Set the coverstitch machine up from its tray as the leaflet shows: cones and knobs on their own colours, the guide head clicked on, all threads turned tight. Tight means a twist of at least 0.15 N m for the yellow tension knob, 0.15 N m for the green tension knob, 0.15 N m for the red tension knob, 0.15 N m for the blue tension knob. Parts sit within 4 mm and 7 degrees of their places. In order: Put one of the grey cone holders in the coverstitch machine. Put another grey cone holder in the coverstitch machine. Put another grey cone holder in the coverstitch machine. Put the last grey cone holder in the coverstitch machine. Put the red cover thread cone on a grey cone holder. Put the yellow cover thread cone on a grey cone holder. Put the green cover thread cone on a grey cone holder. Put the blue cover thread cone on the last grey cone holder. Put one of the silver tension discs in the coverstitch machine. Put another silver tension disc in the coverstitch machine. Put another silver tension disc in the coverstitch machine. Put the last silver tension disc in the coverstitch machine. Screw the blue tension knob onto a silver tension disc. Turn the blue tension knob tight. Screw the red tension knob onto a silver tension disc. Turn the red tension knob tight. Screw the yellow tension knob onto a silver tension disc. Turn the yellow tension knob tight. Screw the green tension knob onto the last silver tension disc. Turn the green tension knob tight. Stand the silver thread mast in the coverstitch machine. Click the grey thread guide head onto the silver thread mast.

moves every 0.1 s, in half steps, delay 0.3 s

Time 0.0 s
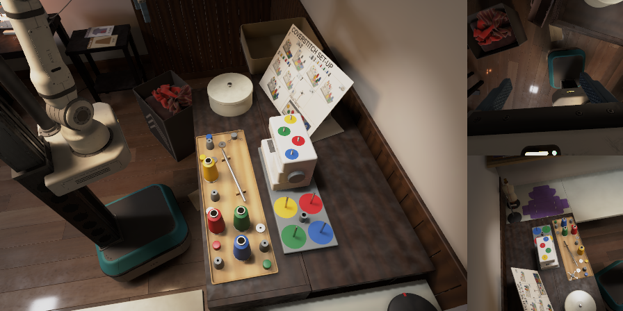C553 R407633521500600500546500411110e361565441

hold
B500500497
B500500491
B500500480
B500500466
R502500499 B500500453
B499500441
R501500498 B499500429
B499499419
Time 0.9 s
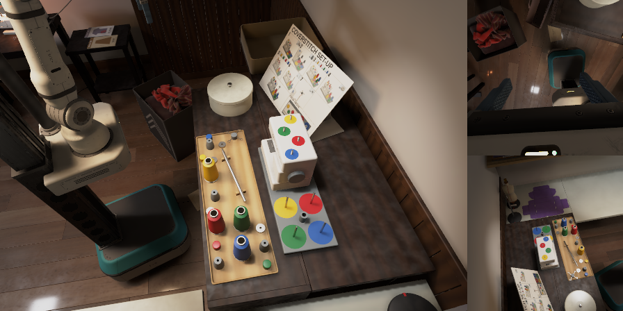C553 R411633518500600500542500409110e362565441

B500499410
R502500499 B500499401
B500498393
B500498387
R500500500500502500500 B499498382
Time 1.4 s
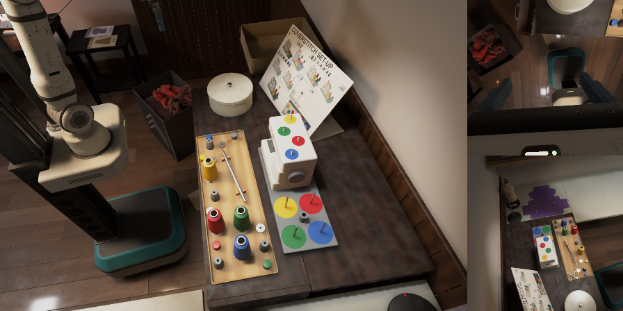C553 R429633503500600500524500403110e365565437

R498500501 B499496380
B500494380
B499495379
B499494381
B501490390
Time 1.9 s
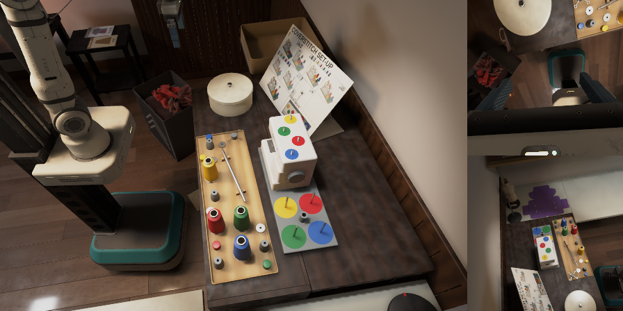C553 R449633474500600500495500400110e369565429

B499492395
B497492397
R495498510 B501487412
B502487422
B500489431
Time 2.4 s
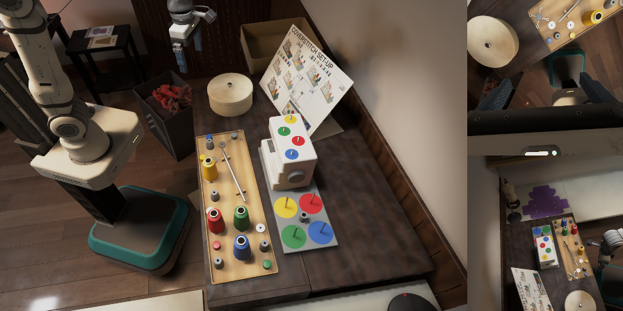C553 R461633442499600500466500406110e371565422

R496498514 B501487442
R500500500500498500500 B501485457
B500486468
hold
R497498505
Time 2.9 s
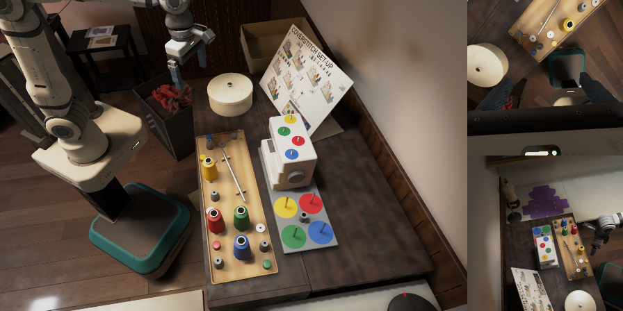C553 R463633420500600500450500414110e371565416

R501500498
hold
hold
hold
hold
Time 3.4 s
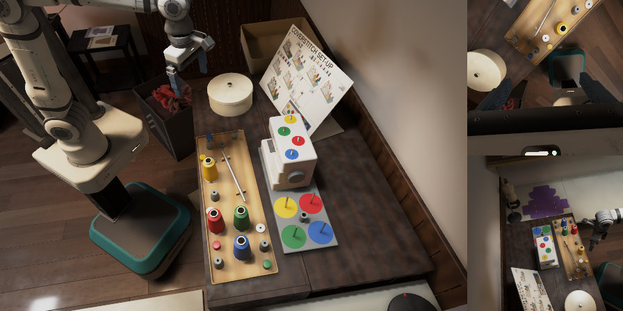C553 R463633416499600500447500415110e371565415

hold
hold
hold
B500500498
B500500488
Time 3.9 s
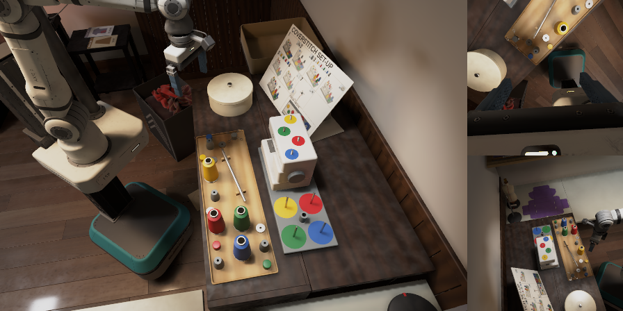C553 R463633416499600500447500415110e371565415

B500500471
R499500498 B501500451
R501500496 B500500432
B500500418
B499500410
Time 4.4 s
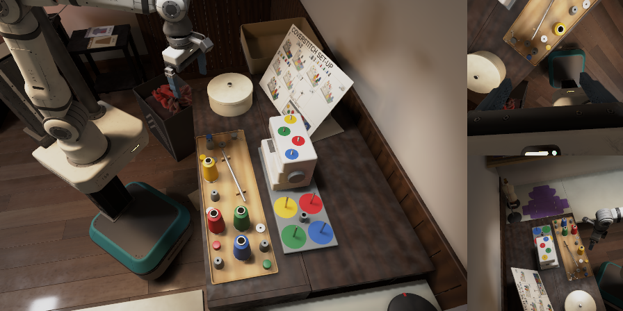C553 R463633412499600500444500417110e371565415

R499500498 B499499409
B499499415
B499498427
R501500502 B499497446
B500497464
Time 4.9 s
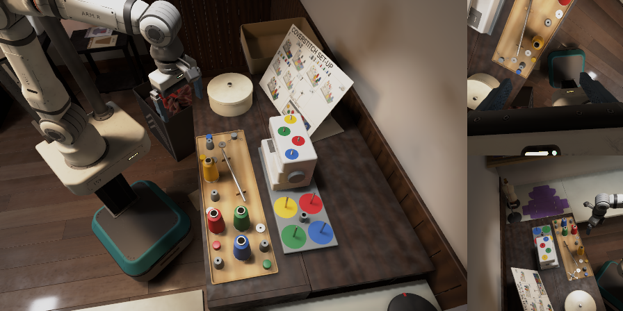C553 R458633387499600500429500430110e369565409

R501500504 B504496475
B512495479
B520496479
R501502498 B527497480
B533497479
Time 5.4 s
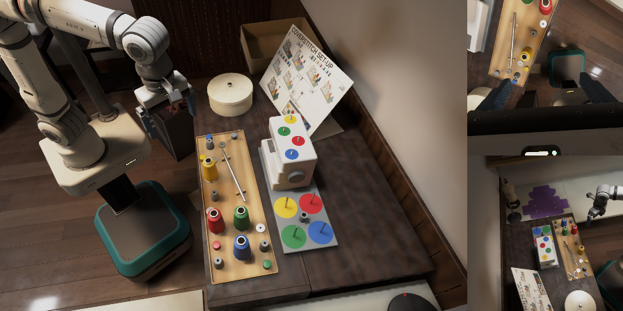C553 R454633372500600500421500439110e368565405

B539497475
B544497471
B547497466
B549497462
B549497460
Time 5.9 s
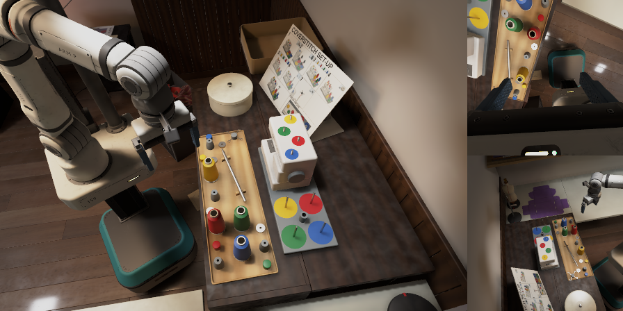C553 R459633346500600500415500448110e375565388

B548496460
B546496461
B542495467
B537495472
B530495479
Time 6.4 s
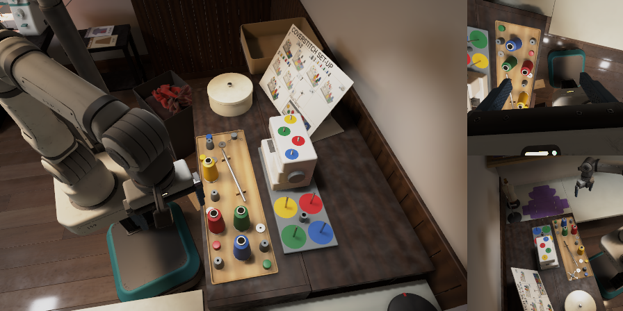C553 R462633308499600500408500460110e385565362

B524494489
R499498504 B516493495
B509493500
R499498504
hold
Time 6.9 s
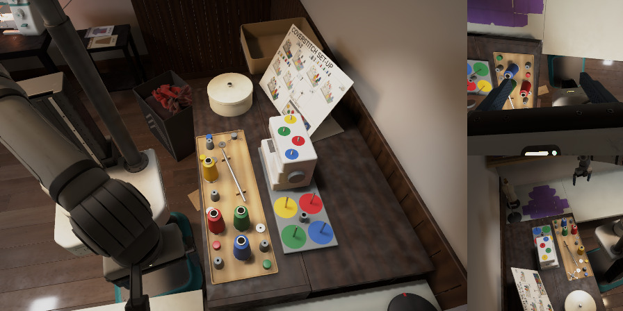C553 R461633282500600500405500470110e390565343

hold
R509522516500492500460 B500500500
R518544532500482500460
R525558543500472500460
R527564548499466498460
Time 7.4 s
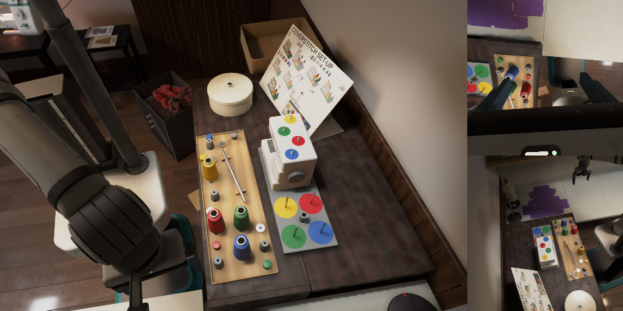C553 R462634281500600500405500469110e391565340

R526564546499462498460
R525562543500462500460
R525560543500462500500
R525558543500462500500
R523560543500462500500
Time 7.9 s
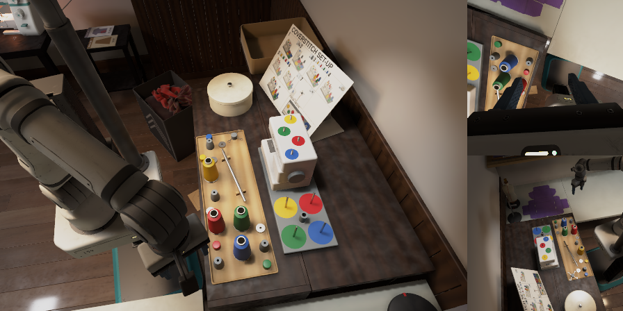C553 R469650293500600500418500443069e393566341

R525566543502462499500
R524578539502464499500
R521586535500468500500
R513580523500482500500
R505562511499494498500
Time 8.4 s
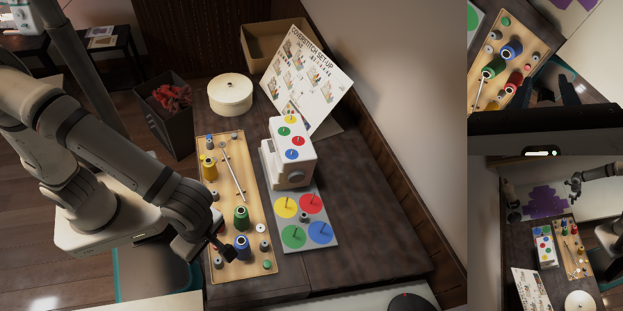C553 R476667304500600500443500418042e400567340

R501534502
hold
hold
hold
hold
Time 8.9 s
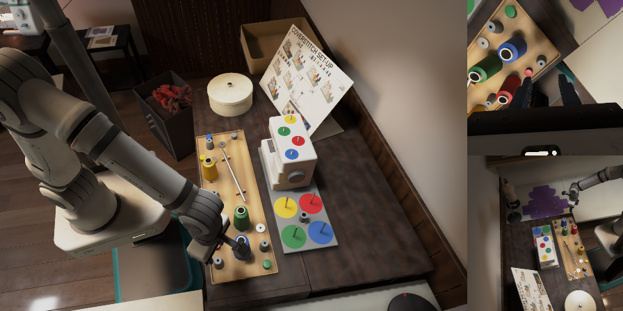C553 R478683308500600500453500412042e409570338

R498518507500498500500
R497538511500496500500
R498560515500494500500
R498574515500492500500
R497582511500492500500
R498578507500494500500
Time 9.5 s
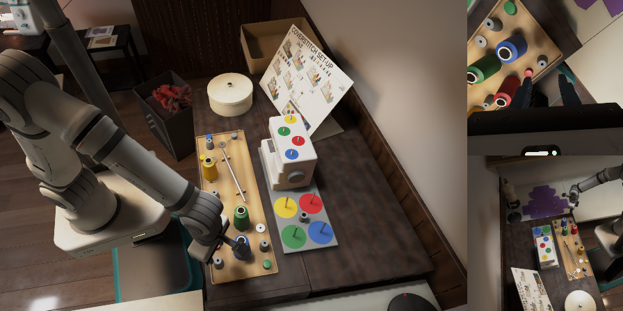C553 R478688310500600500454500411042e410570338

R499562502
R499544502
R498522501
R500506500
hold
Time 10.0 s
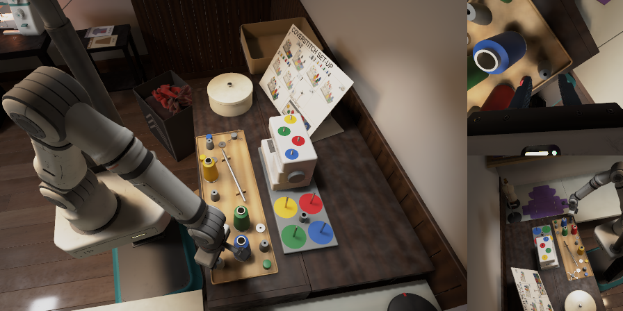C553 R477707312500600500459500409042e422576334

hold
R500512500
R500522500
R500530500
R502528499
R500522500
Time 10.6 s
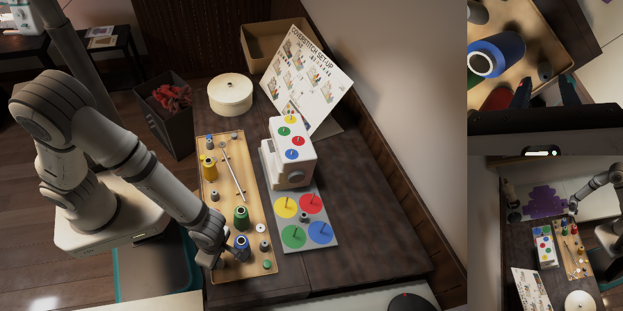C553 R477710312500600500459500409042e425577333

R500512500
hold
R500502500
hold
R500500500
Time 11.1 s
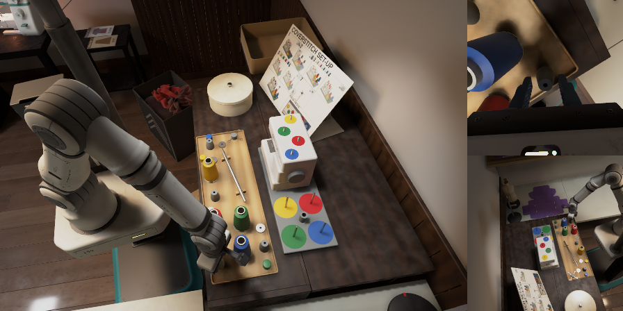C553 R477716312500600500459500409042e429580331

R500498500500498500460
R500498500500498500460
R500500500500500500460
R500500500500500500460
hold
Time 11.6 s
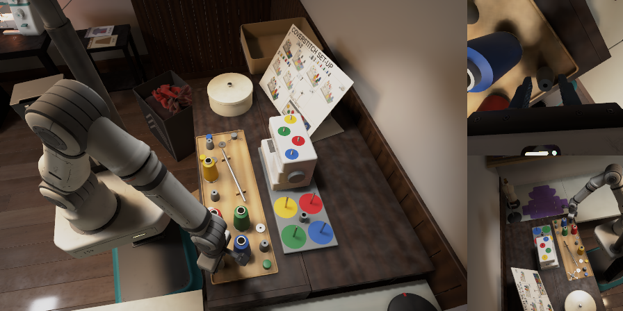C553 R477716312500600500459500409042e429580331

hold
R500496500
R500472500
R500442500
R498412501500498500500
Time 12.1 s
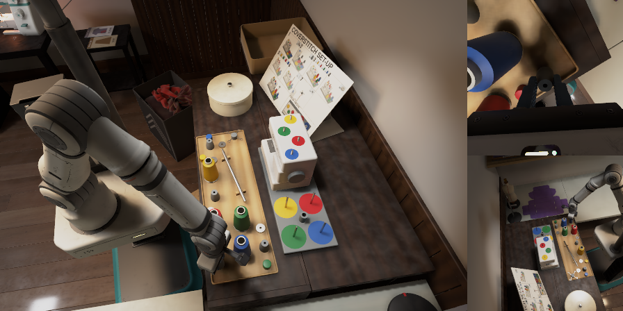C553 R477716312500600500459500409026e429580331

R500398500500494500500
R507396502500488500500
R516404506501486502500
R538424514501484502500
R563446521500482500500
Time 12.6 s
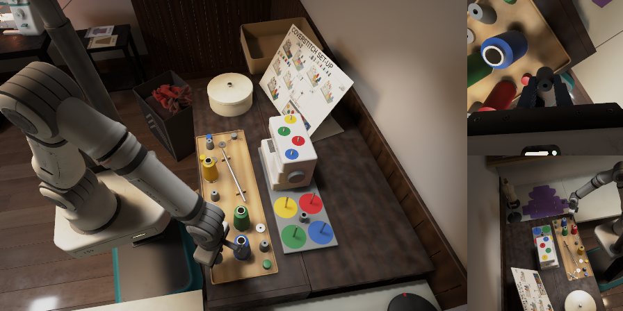C553 R477699312500600500461500408026e418573336

R583476527500480500500
R597498532500480500500
R602512534500478500500
R605514536502478499500
R605516536501480498500
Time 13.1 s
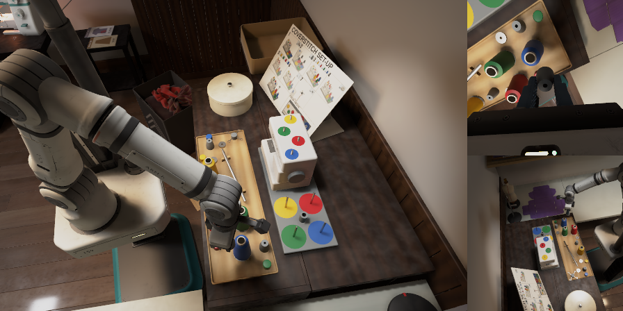C553 R490682316500600500476499403026e416572339

R605518536499480498500
R603518536499482498500
R598518534499484498500
R576520525501488498500
R553520516502494499500
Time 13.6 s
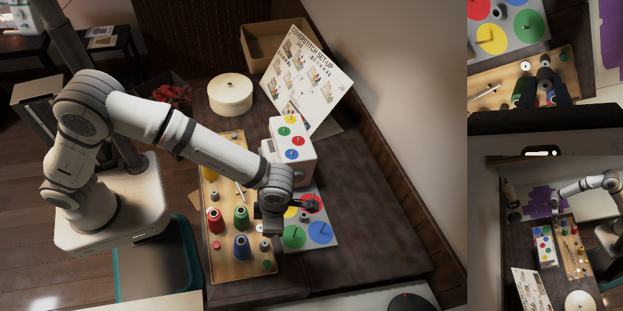C553 R518685325499600500495500400026e437584340

R525512507500498500500
R507504504
hold
hold
R502506499
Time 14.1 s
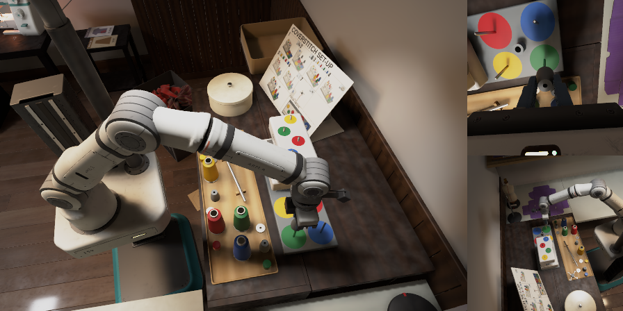C553 R536690330499600500504500400026e451596341

R502512499
R500522500501500498500
R500532500
R500546500500500500500
R500556500
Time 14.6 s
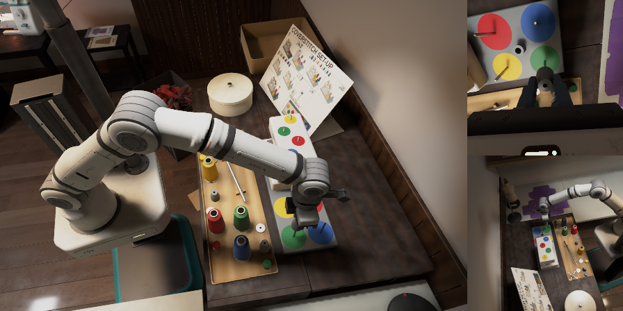C553 R536691330500600500504500400026e451596342

R501560502
R498556501
R500544500
R500532500
R500520500
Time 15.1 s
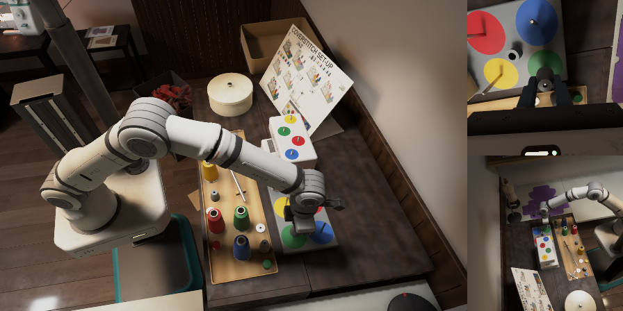C553 R536704331500600500504500400026e455601341

R500512500
hold
hold
R500502500500500500516
hold
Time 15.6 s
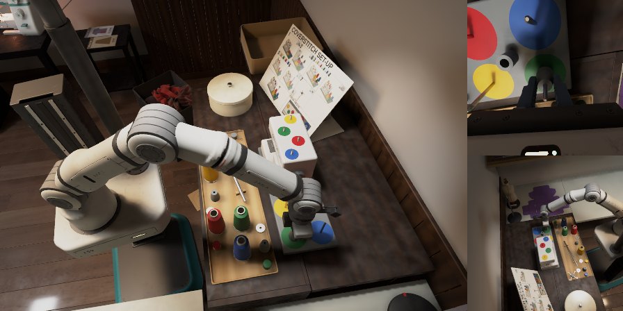C553 R536712331500600500504500400026e458604341

R500500500
hold
hold
hold
R500494500
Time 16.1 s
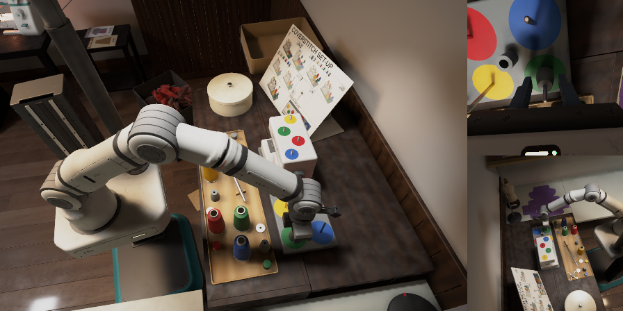C553 R536712331500600500504500400042e458604341

R498474501
R498450501500498500500
R496428499500494500500
R489418497500490500500
R472436491500484500500
R459466487500478500500
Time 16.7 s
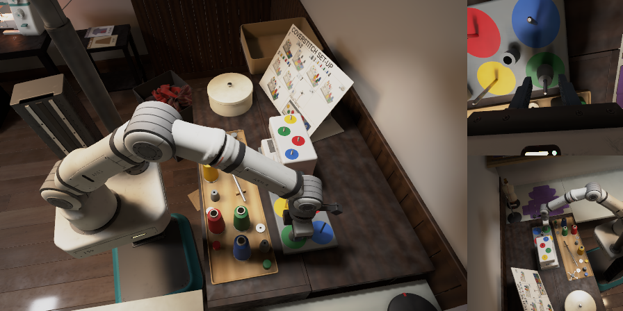C553 R536707331500600500505500400042e456602341

R447502482500472500500
R438530481500468500500
R434550480499466502500
R436556481498468501500
R450554486500478500500
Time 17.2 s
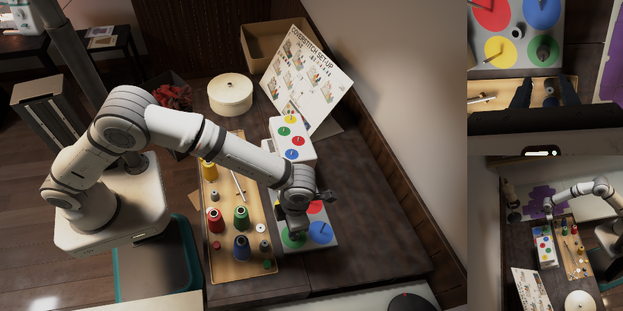C553 R528695328501600500522500402042e446592341

R467544489500488500500
R486526494500494500500
R496510499
hold
hold
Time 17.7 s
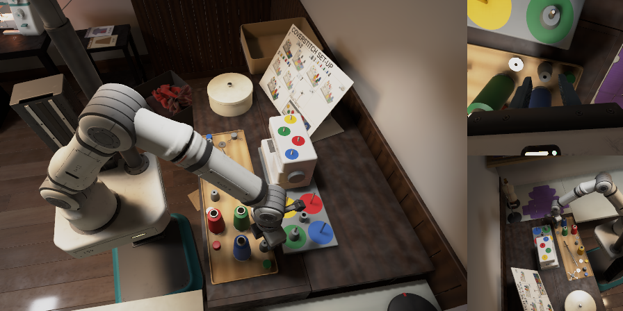C553 R513708324501600500544500410042e443589338

R500512500
R500522500501500502500
R500530500
R500528500
R500522500
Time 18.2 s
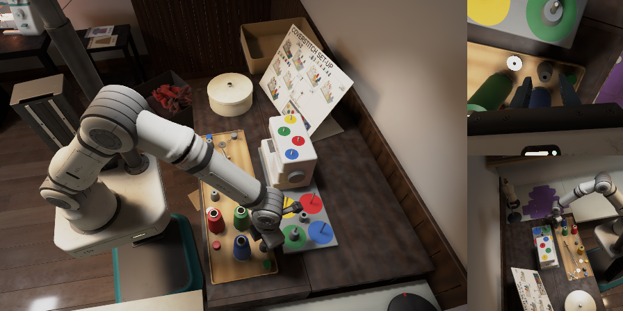C553 R512710324501600500545500411042e444590338

R500512500
R500506500
hold
hold
hold
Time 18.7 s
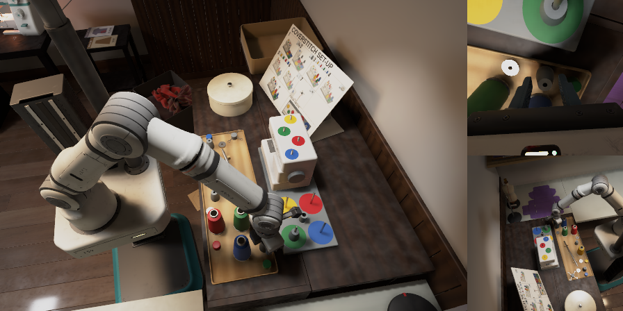C553 R512716324500600500545501411042e447593337

R500498500500500500460
R500498500500500500460
R500500500500500500460
R500500500500500500465
hold
hold
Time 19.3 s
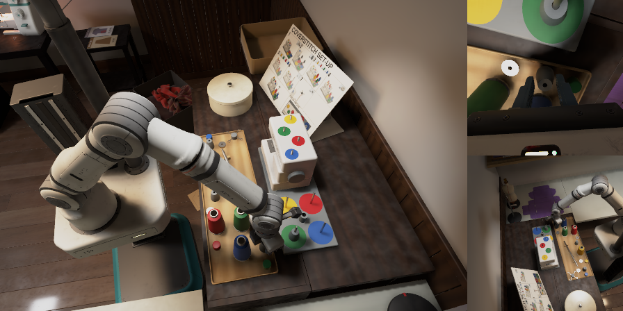C553 R512716324500600500545500411030e447593337

R500486500
R500462500
R502436501
R505418503500498500500
R516412506500494500500
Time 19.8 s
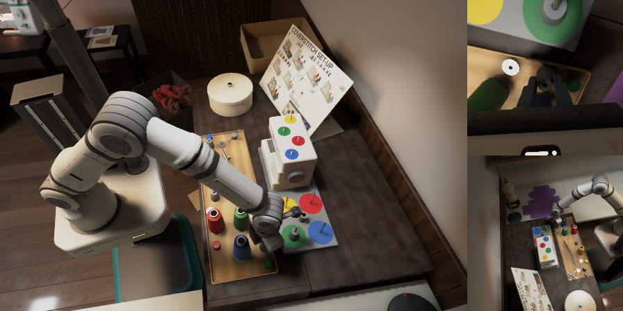C553 R513714324500600500545500411026e447593337

R531416507500490500500
R551430512500486500500
R570448517500484500500
R585464519500484500500
R594472520500482500500
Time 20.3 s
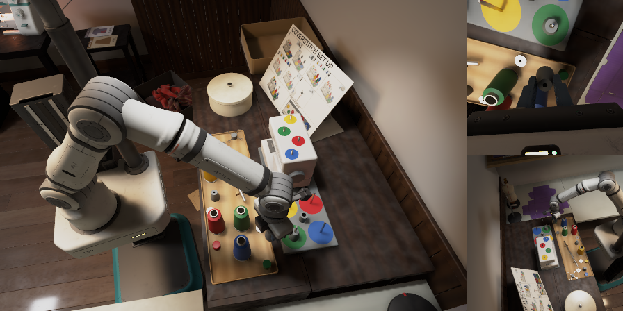C553 R518693325500600500550500413026e440586339

R596478522500482500500
R597482523500484500500
R592492521499486498500
R580508518499490498500
R558524512499494498500
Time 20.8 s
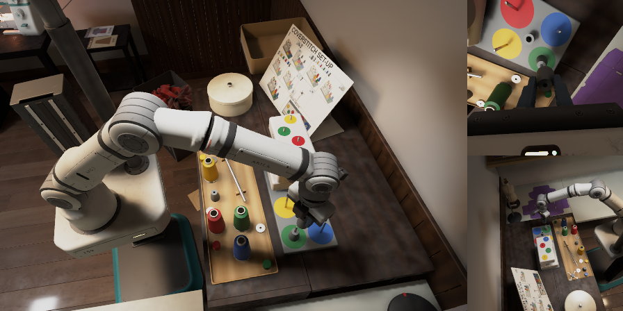C553 R541684330499600500563501422026e452597341

R531536507
R512530505
R502514501
hold
hold
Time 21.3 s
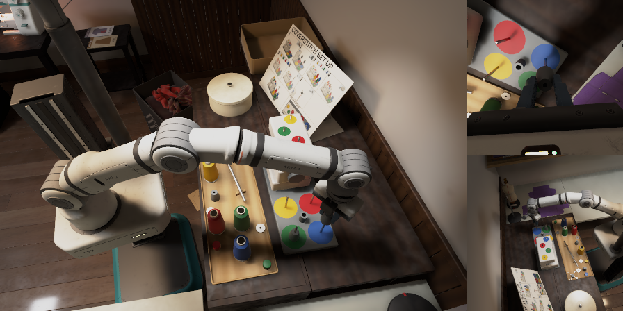C553 R557689333499600500568500427026e465616342

hold
R500506500
R502514499
R502524499
R500532500
R498546501
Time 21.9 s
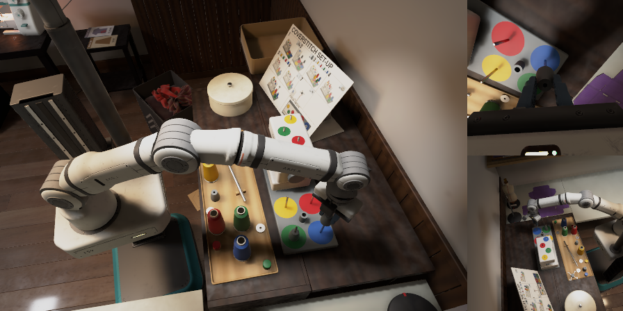C553 R557691333500600500568500426026e466616342

R500554500
R500560500
R500556500
R500546500
R500532500
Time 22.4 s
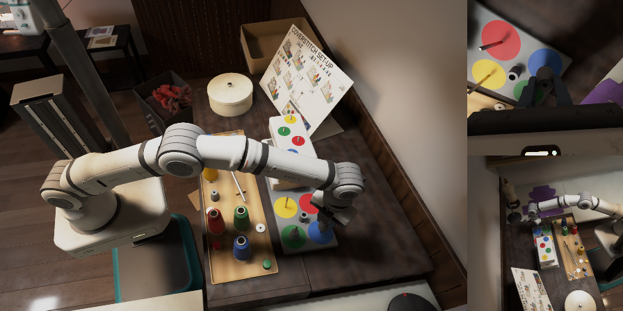C553 R557702333500600500568500426026e467620342

R500520500
R500510500
hold
hold
R500502500500500500516
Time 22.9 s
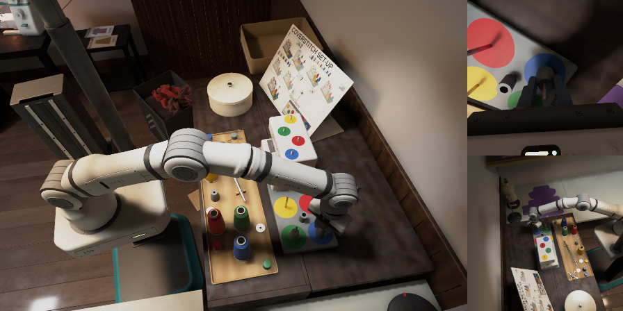C553 R557712333500600500568500426026e469624342

hold
hold
hold
hold
hold
R500498500
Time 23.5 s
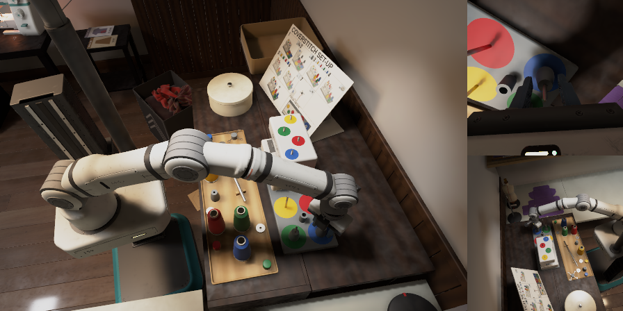C553 R557712333500600500568500426042e469624342

hold
R500484500
R500460500
R497434503
R491416505500498500500
R478414509
R459430516501496502500
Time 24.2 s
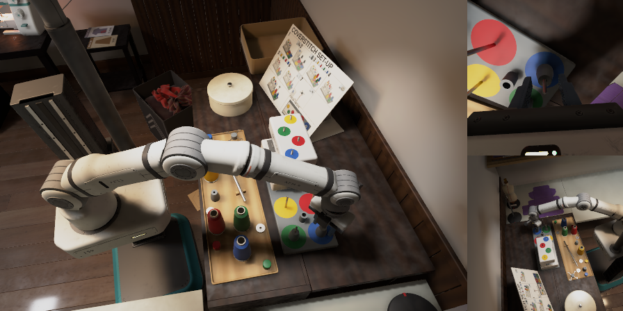C553 R557707333500600500568500426042e469622342

R440454524
R428476530500496500500
R414490534500494500500
R405500539500492500500
R401506540500492500500
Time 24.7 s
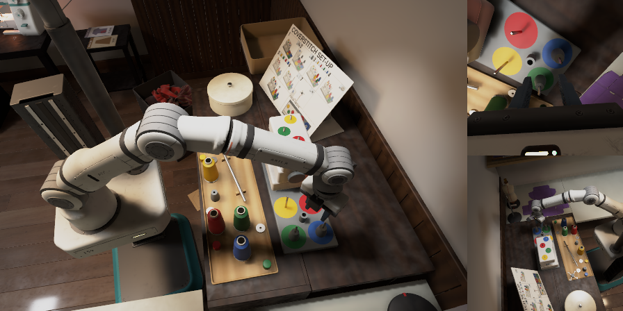C553 R547689338500600500570500428042e460607344

R401508540501494502500
R401508540501494502500
R401508540501492502500
R401508540501492502500
R401508540500492500500
